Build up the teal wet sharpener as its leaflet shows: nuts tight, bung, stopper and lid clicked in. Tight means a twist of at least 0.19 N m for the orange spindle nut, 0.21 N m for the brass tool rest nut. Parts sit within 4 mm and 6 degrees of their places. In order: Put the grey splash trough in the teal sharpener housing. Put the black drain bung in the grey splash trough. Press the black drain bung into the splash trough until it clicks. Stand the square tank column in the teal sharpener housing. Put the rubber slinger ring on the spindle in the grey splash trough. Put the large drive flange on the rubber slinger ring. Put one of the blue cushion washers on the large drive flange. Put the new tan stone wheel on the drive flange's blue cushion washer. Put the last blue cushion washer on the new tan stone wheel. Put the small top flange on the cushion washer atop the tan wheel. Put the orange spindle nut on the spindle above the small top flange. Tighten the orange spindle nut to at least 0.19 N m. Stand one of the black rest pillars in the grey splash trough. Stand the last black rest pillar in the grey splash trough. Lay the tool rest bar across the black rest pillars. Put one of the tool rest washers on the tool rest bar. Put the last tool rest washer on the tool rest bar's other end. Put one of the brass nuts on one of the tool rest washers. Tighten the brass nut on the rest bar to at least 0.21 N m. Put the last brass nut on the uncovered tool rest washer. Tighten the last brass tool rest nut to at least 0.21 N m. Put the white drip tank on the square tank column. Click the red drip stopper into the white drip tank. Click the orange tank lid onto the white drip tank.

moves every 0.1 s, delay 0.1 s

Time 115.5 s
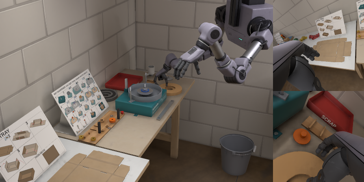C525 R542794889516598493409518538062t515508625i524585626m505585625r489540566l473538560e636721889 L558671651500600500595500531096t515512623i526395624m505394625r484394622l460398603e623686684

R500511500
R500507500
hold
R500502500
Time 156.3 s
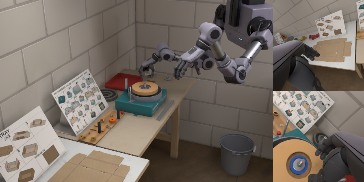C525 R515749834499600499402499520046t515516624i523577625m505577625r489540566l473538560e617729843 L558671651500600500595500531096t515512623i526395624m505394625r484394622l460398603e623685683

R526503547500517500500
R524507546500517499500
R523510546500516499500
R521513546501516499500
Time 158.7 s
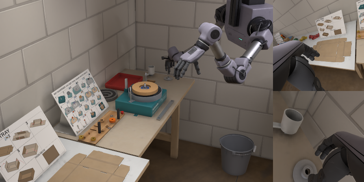C525 R558785940500600500488500599046t515516624i523577625m505577625r489540566l473538560e637704911 L558671651500600500595500531096t515512623i526395624m505394625r484394622l460398603e623686684

hold
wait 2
R500501499
hold
R500500499
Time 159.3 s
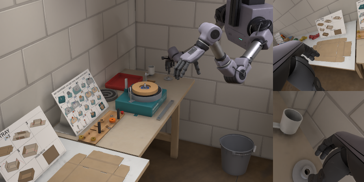C525 R558785940500600500488500599046t515516624i523577625m505577625r489540566l473538560e637705910 L558671651500600500595500531096t515512623i526395624m505394625r484394622l460398603e623686684

hold
hold
hold
R500508499
R500516498
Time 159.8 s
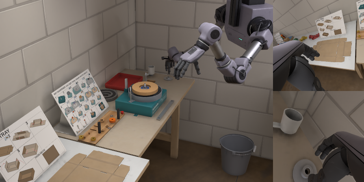C525 R558786940500600500488500599046t515516624i523577625m505577625r489540566l473538560e637706910 L558671651500600500595500531096t515512623i526395624m505394625r484394622l460398603e623686684

R500520497
R500520499
R500517500
R500514500
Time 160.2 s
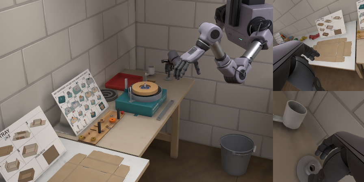C525 R558794939500600500488500599046t515516624i523577625m505577625r489540566l473538560e635712903 L558671651500600500595500531096t515512623i526395624m505394625r484394622l460398603e623686684

R501510500
R500507500
hold
R500501500
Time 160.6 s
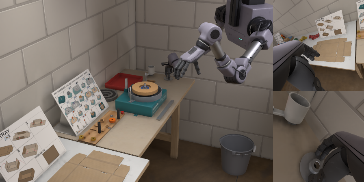C525 R558797939500600500488500599046t515516624i523577625m505577625r489540566l473538560e634714901 L558671651500600500595500531096t515512623i526395624m505394625r484394622l460398603e623686684

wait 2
Rt500505500i500497500m500496500
Rt500506500i500495500m500495500
Rm500495500
Rt501506500i500495500m500495500
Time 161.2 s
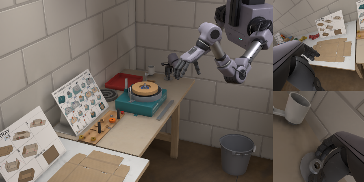C525 R557797939500600500488500599040t514518625i523574625m505573625r489540566l473538560e634714901 L558671651500600500595500531096t515512623i526395624m505394625r484394622l460398603e623686684

Ri500495500m500495500
Rt500505500m500495500
Rt500505500i500495500m500495500
Rt500506500i500495500m500495500
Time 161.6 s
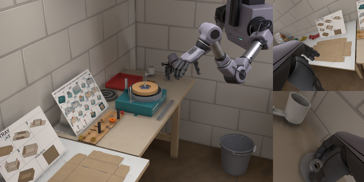C525 R557797939500600500488500599031t515521625i522568625m505567625r489540566l473538560e634714901 L558671651500600500595500531096t515512623i526395624m505394625r484394622l460398603e623686684

Rt501507500m500495500
Rt501507500i500495500m500500499
Rt501506499i500499500m500498499
Rt501511497i500497499m500495498r500500498l500500498
Rt502516496i500494498m500492498r500500497
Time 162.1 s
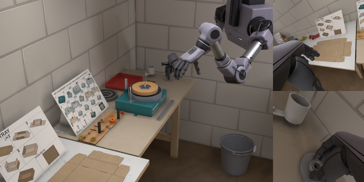C525 R558797939500600500488500599025t514525625i522565625m505565625r489540565l473538559e634714901 L558671651500600500595500531096t515512623i526395624m505394625r484394622l460398603e623686684

Rt502517495i499493497m500492497l500500497
R501498500500500500500i499492498m500492497r500500497
R500491500r500500497l500500498
R498482499500498500500l500500498
R494475498500494500500t501516496r500500497l500500498
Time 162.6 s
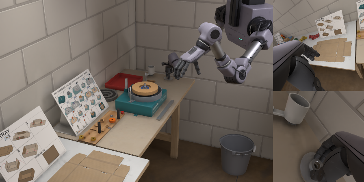C525 R557794939500600500487500599024t515526624i522565625m505564625r489540561l473538556e636711904 L558671651500600500595500531096t515512623i526395624m505394625r484394622l460398603e623686684

R488471494500490499500
R478467489500487499500r500501497l500501498
R470465484500485499500
R468465482500485500500
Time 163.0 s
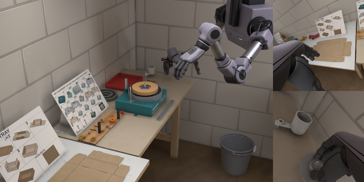C525 R551782935500600500472500596024t514526624i522564625m505564625r488541558l473538554e635704911 L558671651500600500595500531096t515512623i526395624m505394625r484394622l460398603e623685684

R468466481500486500500r500501498l500501498
R467465481500486500500
R467464480499485500500
R468463480499485500500r500501499l500501499
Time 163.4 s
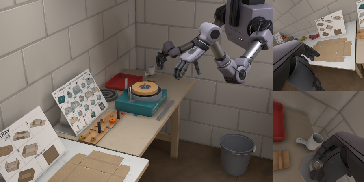C525 R537767927500600501452500588024t514526624i522564625m505564625r488542556l472539551e629700914 L558671651500600500595500531096t515512623i526395624m505394625r484394622l460398603e623686684

R470464481500485500500
R470463480500485500500
R472464481500486500500
R474467482499487501500
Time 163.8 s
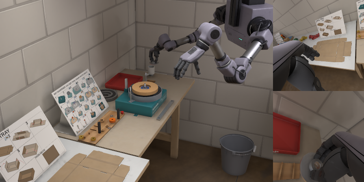C525 R525752918501600501434500575024t514526624i522564625m505564625r488543556l472540551e621697915 L558671651500600500595500531096t515512623i526395624m505394625r484394622l460398603e623686684

R480474486499490501500
R485481490500493500500
R491489494500496500500
R496495497500498500500
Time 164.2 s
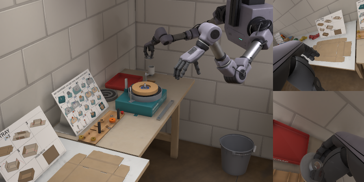C525 R517742913500600500425500566024t514526624i522564625m505564625r488543556l472540551e617696914 L558671651500600500595500531096t515512623i526395624m505394625r484394622l460398603e623686684

hold
hold
hold
B501501499
B503505497
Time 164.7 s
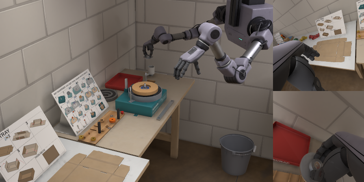C525 R516741912500600500424500565024t514526624i522564625m505564625r488543556l472540551e616696914 L558671651500600500595500531096t515512623i526395624m505394625r484394622l460398603e623686683

B507511494
B511517491
B514522488
R500500499 B517527486
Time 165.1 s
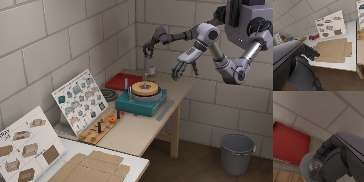C525 R517741909500600500425500567024t514526624i522564625m505564625r488543556l472540551e617696907 L553671647500600500596500529096t515512623i526395624m505394625r484394622l460398603e618686677

B521532483
B525537480
B528541478
B530545476
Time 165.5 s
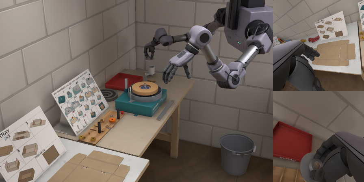C525 R518741901500600500429500571024t514526624i522564625m505564625r488543556l472540551e619696892 L541671637500600500597500523096t515512623i526395624m505394625r484394622l460398603e606685662

B532549474
B535553471
B537555470
B538557469
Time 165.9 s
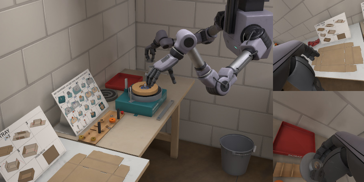C525 R520741887500600500435500576024t514526624i522564625m505564625r488543556l472540551e619696871 L521671623500600500599500515096t515512623i526395624m505394625r484394622l460398603e587685642

B540559469
B541561467
B542562467
B542562466
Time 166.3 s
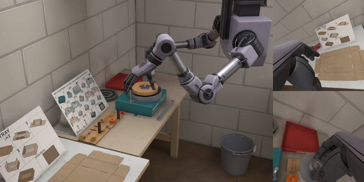C525 R520741872500600500443500582024t514526624i522564625m505564625r488543556l472540551e617696846 L496671608500600500600500506096t515512623i526395624m505394625r484394622l460398603e564685621

B542562466
B541560467
B540559469
B539558469
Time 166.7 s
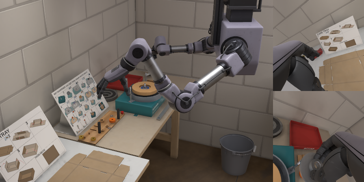C525 R519741856500600500451500587024t514526624i522564625m505564625r488543556l472540551e613696820 L469671596501600500600499496096t515512623i526395624m505394625r484394622l460398603e537686602

B536554471
B535552471
B532548474
B530545476
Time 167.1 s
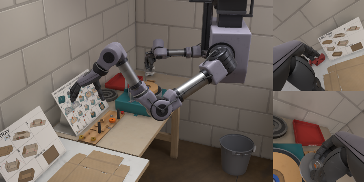C525 R516741840500600500460500592024t514526624i522564625m505564625r488543556l472540551e607696799 L441671586500600500599500486096t515512623i526395624m505394625r484394622l460398603e513685588

Rt502515496i499491497 B527541478
B525538480
B521532483
B517526486
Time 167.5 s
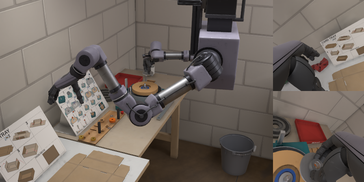C525 R513741831500600500465500594024t514525624i522564625m505564625r488543556l472540551e601696784 L424671582500600500598500481096t515512623i526395624m505394625r484394622l460398603e496685579

B514521488
B511517491
B507511494
hold
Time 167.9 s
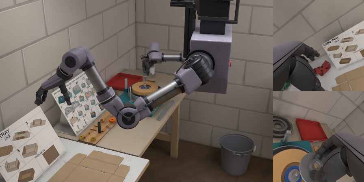C525 R512741827500600500468500595024t514525624i522564625m505564625r488543556l472540551e599696777 L415671580500600500598500478096t515512623i526395624m505394625r484394622l460398603e487685575

hold
hold
hold
hold
